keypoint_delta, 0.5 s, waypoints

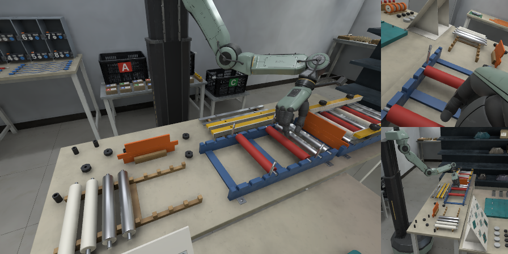R 400 393 523, 12 94 -30, -92 0 -38, 20, tips 20 29 148, 20 83 150, 8 53 84, -13 49 76. Base. Camera 487, 1 59 81, 100 -2 0

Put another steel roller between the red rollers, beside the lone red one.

R322502424475501487484494491t500500500i500500500m500500504r500500503 B500500500
